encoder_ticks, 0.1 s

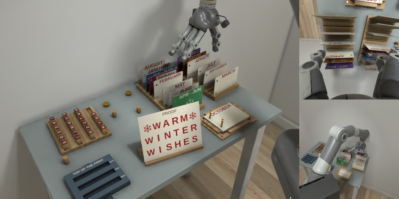R joints 66 36 -4 81 -15 77 -133, 300 -568 158, 6 6 -100, 78 62 8, 146, tips 0 -86 176, 30 121 160, 0 83 178, -30 125 157. Torso joints 699. Base. Camera 445 464 692, 5 -80 -60, -100 -4 -2
2802,2454,2003,2972,1881,2927,535,146,0,-86,176,30,121,160,0,83,178,-30,125,157,699,0,0,2048

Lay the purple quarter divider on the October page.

2812,2540,2006,2824,1858,2998,499,145,0,-85,176,30,126,156,0,83,178,-30,125,157,699,0,0,2048
